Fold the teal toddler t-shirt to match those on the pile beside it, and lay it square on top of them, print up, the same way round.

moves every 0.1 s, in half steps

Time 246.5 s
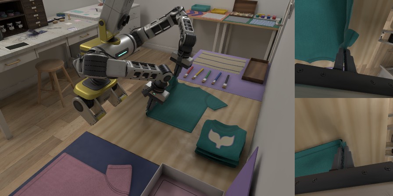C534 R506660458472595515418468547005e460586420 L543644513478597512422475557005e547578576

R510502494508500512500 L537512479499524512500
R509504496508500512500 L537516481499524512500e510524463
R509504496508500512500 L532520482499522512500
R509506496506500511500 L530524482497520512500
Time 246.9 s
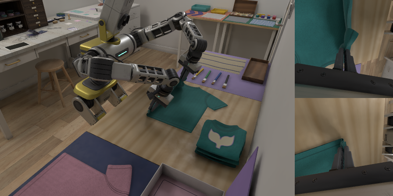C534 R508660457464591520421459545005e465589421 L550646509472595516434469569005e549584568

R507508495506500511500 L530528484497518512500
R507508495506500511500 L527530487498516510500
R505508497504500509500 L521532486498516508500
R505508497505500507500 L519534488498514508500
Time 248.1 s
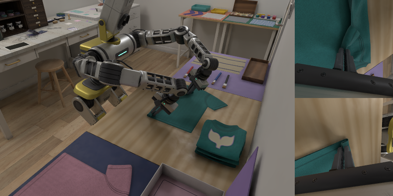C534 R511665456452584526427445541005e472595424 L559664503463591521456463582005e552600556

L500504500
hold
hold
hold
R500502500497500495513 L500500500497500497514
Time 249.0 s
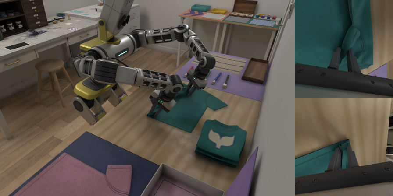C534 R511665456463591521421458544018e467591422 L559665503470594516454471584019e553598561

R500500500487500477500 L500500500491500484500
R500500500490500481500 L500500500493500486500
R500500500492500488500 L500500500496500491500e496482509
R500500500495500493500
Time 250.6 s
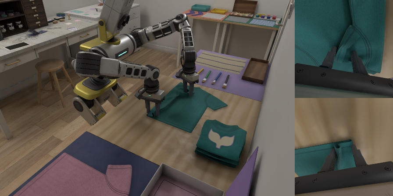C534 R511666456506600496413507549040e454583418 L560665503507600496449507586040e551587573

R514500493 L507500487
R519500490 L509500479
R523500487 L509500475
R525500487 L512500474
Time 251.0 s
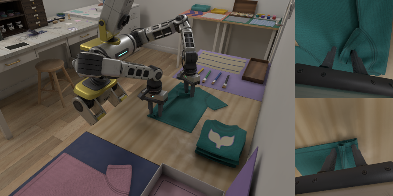C534 R515665454507600496413508549040e455584419 L561665499508600496449508586040e551588570

R526502485 L512500472
R528502485 L512500472
R528500485 L514500472
R526500485 L514502472
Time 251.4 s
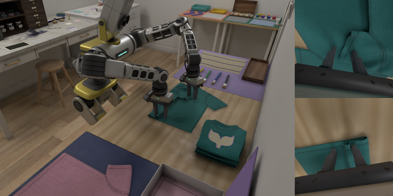C534 R521666450507600496413508549040e458586419 L564665493507600496449508586040e551590564

R526500485 L512500472
R528498485 L512498472
R528494485 L512494472
R528488484 L512488472
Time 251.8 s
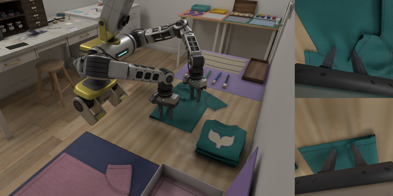C534 R527665447507600496413508549040e461587420 L567665486507600496449508586040e550592557

R528480485 L512480472
R526474485 L512474472
R523468487 L511470476
R521468488 L510468480
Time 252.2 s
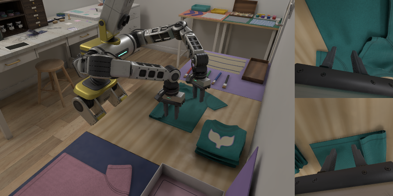C534 R532661444507600496413508549040e463587422 L569660481507600496449508586040e548592552

R516476491 L507474485
R509484496 L504484491
R504492499
L500498498
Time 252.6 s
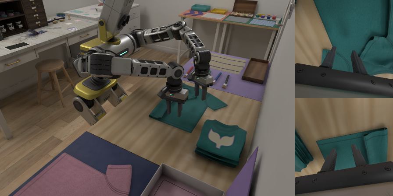C534 R535656443507600496413508549040e464586422 L571656478507600495449508586040e547591550

hold
L500500500
hold
hold
L500500500
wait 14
R502500502 L502500502 B500500499
R503500505500498500500 L503500507500498500500 B500500496
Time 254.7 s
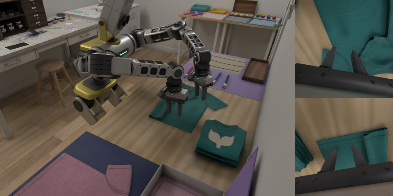C534 R535656443507600496413508549040e464586423 L571655478507600495449508586040e547591549

R507500506 L504500509 B500500492
R509500508500498500500 L504500511500498500500 B500500489
R510500510500496500500 L507500514500496500500 B500500486
R514500513500496500500 L510500519500496500500 B500500483
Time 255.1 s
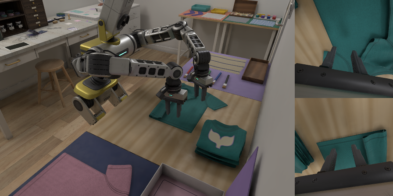C534 R534656441507600496414508550040e462586423 L570655476507600495450508586040e548591548

R517500516500496500500 L509500522500496500500 B500500480
R520500521500494500500 L511500527500494500500 B500500479
R522500523500492500500 L514500530500492500500 B500500479
R524500523500492500500 L515500534500492500500 B500500480
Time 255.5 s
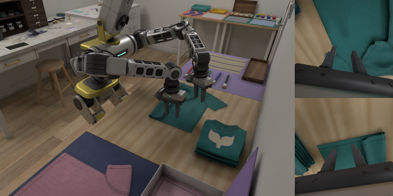C534 R532656440507600495414508551040e460587425 L569656474507600495452508587040e551590547

R526500524500492500500 L515500534500492500500 B500500482
R526500524500492500500 L516500532500492500500 B500500484
R522500521500494500500 L516500530500494500500 B500500486
R519500518500494500500 L513498527500494500500 B500500489
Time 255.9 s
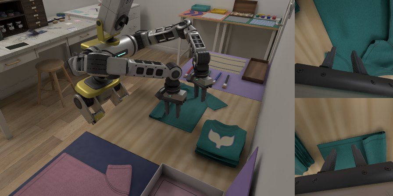C534 R533656440507600495414508551040e460587427 L569656475507600495451508587040e554589548

R517500516 L509500522 B500500493
R514500513500496500500 L508500518500496500500
R512500511500496500500 L507500516500496500500
R509500508 L505500513
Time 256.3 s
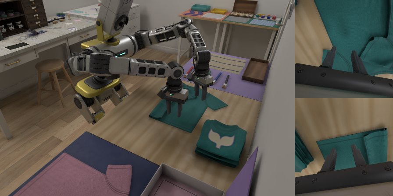C534 R535656442507600496413508549040e462588429 L571655478508600495449508586040e555589551

R505500505500498498500 L503500507502498500500
R502500502 L502500502
R500500500500500500500
hold
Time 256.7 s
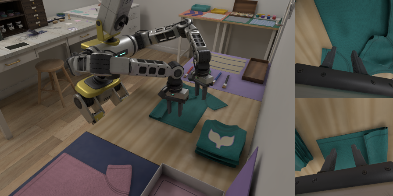C534 R535656443507600496413508548040e462588429 L571655479508600496448507585040e555589551

hold
hold
R505500497500500500497 L508500500500502500497
R510500494 L518502502
R519502490502500500497 L534504503502502502497
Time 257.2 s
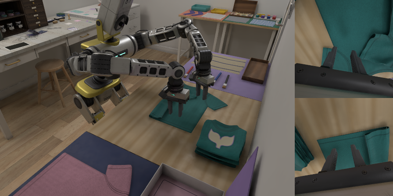C534 R536656442507600496413508548037e463589430 L573656479507600496449507586037e555589551

R526504483502500502497 L548504504502502502497
R531508478 L559506502502502502496
R535510479502500502500 L563510503502500502500
R533510480502500502500 L560512505502500502500
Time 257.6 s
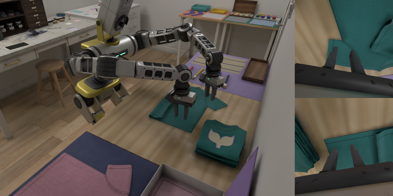C534 R543657438505600497413506548034e469593433 L585657480505600497450505586032e556594548

R530512482502500502500 L556514506502500502500
R524516483501500504500 L546516504502502502500
R521518486501500504500 L538518502502502502500
R517520489502500502500 L531518500502500502500
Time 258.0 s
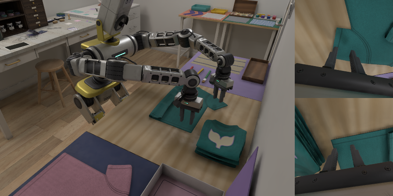C534 R549660435502600499413503548034e476599438 L596661481503600498451503587032e555601542

R512520492502500502500 L522520503503500503500
R507520495502500502500 L512520501
R505516497 L506516501502500502500
R502512498500500502500 L504510501
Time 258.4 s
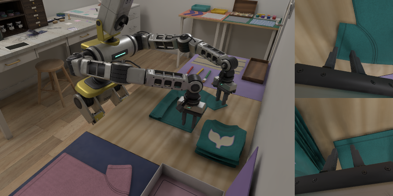C534 R551664433501600500413501549034e479603440 L599664481501600500451500587032e554605537

R500508500 L502508500
hold
hold
hold
R500502500 L500502500
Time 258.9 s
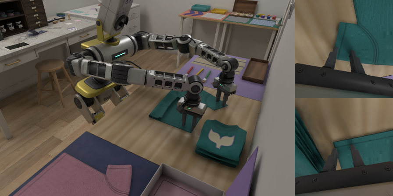C534 R551666433500600500413500548034e479604441 L599666481500600500451500587032e554606537

R500506500 L500506500
R498508500 L500510500
R498508500 L500510500
L500506500
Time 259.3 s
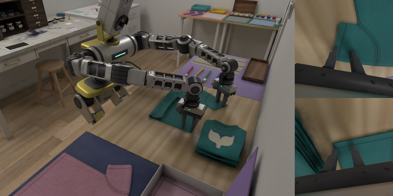C534 R550667433500600500413500549034e479605441 L599667481500600500451500587032e554607537

R500502500 L500506500
R500504500500500500497 L500506500
R500504500500500500496 L500506500
R500504500500500500509 L500508500
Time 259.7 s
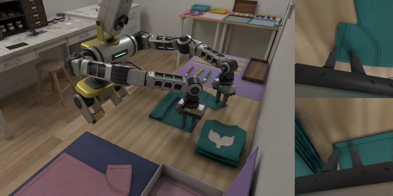C534 R550668433500600500413500549030e479605441 L599668481500600500451500587032e554607537

R500504500
hold
R500506500 L500508500
hold
hold
L500510500
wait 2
R502506500502500500497 L500508500500500502497
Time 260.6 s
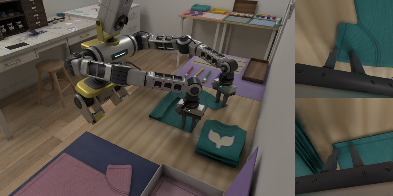C534 R550668433500600500413500549031e479605440 L599668481500600500451500587032e554607537

hold
R500508500500500500497 L500510500502500500497
hold
R502506498500500500497 L500508500502500500497
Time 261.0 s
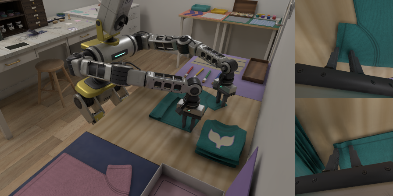C534 R550668433500600500413500549026e479605440 L599668481500600500450500587027e554607537

hold
R500508500500500500497 L500510500500502502497
R500508500
R502508500500500500497 L500508500502500500497
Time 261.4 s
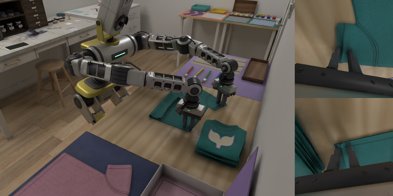C534 R550668433500600500413500549020e479605440 L599668481500600499451501587021e554607537

hold
R500506500500500500497 L500510500500500500497
hold
R502508498500500500497 L500508502502500502497
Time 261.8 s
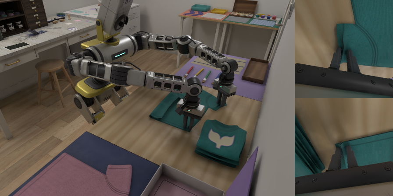C534 R550668434500600500413500549015e479605440 L599668481501600499451501587016e554607537

hold
R502508500500500500497 L500508500500500500497
hold
R500508500500500500497 L500508500502500500497
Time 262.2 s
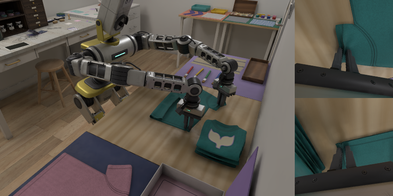C534 R550668433500600500413500549010e479605440 L599668481500600499451501587011e554607537

hold
R500510500500500500497 L500510500502500500497
hold
R502508500 L500508502
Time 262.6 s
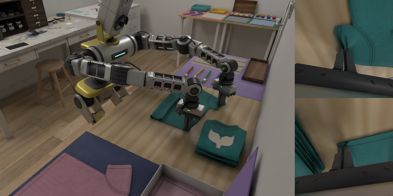C534 R550668433501600500413500549004e479605440 L599668481501600500451500587005e554607536

L500508502500500502500
hold
R500510500500500502506 L500508500502500500506
L500508500502500500500
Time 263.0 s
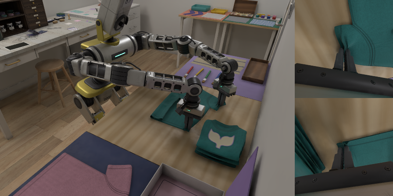C534 R550668433500600500413500549005e479605440 L599668481500600500451500587005e554607537

hold
hold
hold
L500510500
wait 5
R500506500500498500500 L500504500
R500504500 L498500502
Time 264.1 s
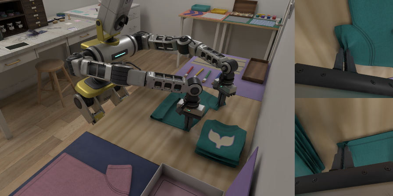C534 R550668433500600500413500549005e479605440 L599667481500600500451500587005e554607536

R500502500 L498494502
R500500500 L500486502
R500498500 L498476502500498502500
R500494500 L494470501500496500500
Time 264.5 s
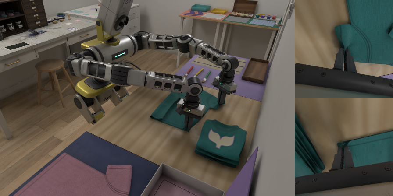C534 R550668433500600500413500548005e479605440 L599665481500600500450500587005e554605537

R498490502498500498500 L489466504500492498500
R495488503 L486462507498488498500
R495488503499500496500 L483460511497486497500
R495488503497500495500 L479462514497484497500
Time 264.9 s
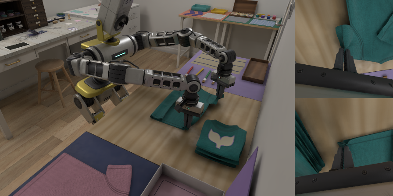C534 R549665434502600499413503548005e477602438 L595655483502600499442502582005e556599544

R493488503497500493500 L472464515497480495500
R493488505497500493500 L470466516497478495500
R491490504495500493500 L467468520495476495500
R491492504494500490500 L465472521493474494500
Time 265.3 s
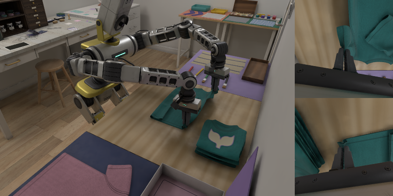C534 R548663435507600496413508548005e473598435 L589649486506600497431507572005e557591554

R489492506496500491500 L461476520493474494500
R489492506496500491500 L459480520493472492500
R489494506496500491500 L458486524493472492500e492470545
R488494508494500490500 L458490526491472494500e491472543
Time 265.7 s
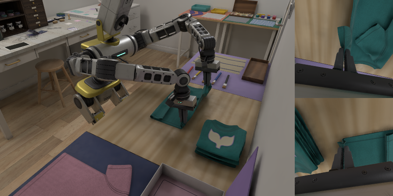C534 R545661436515599492414517548005e467594431 L579644492514599492417516553005e556584565

R489496506494500490500 L458494524491470496500
R489498506494500490500 L458498524491470496500
R489500506496500491500 L459504522491472494500
R490500506496500491500 L460508522491474494500
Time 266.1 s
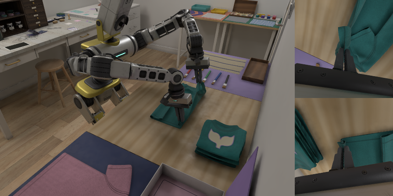C534 R543660438522597487415526547005e463591428 L570644497520597489408523533005e554581574

R490502506496500491500 L460512522489474496500
R490504506496500491500 L463516521488474497500
R491504504496500491500 L465522519490476498500
R491504504495500493500 L468526518492478498500
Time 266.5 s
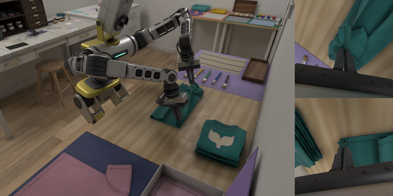C534 R541661439529594484417533546005e459589427 L562648502525596485405527513005e553580580

R493506505497500495500 L472528515492480498500
R493508505497500495500 L477532513492482498500
R493510503497500495500 L479534512494486499500
R496508501 L484534509496488499500e510520500
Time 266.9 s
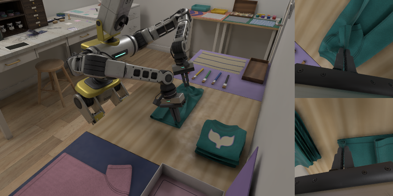C534 R539663440532593482419537545004e458588426 L557655505529594484404529500005e554581581

R498508502 L489534506498492500500e513524497
R500508502500500498500 L493530505498494500500
R500506500 L496524501
R498506500 L498520502
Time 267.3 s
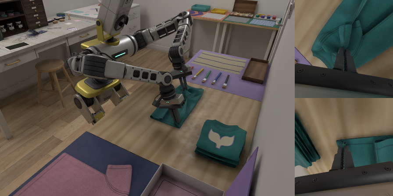C534 R539664440533593482419538545004e457589425 L556661505530594484404529496005e556585580

L500512502
R500502500 L500508500
L500504500
hold
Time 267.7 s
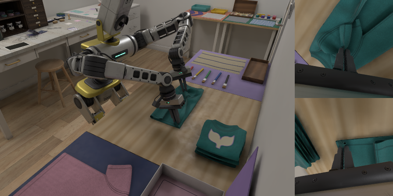C534 R539665440533593482419538545004e457589425 L555663505529594484404529496005e556586580

hold
R500500500505500513536 L502500500506498511536
R500500500511500525500 L502500500511498523500
R502500500514500530500 L500502500515498528500
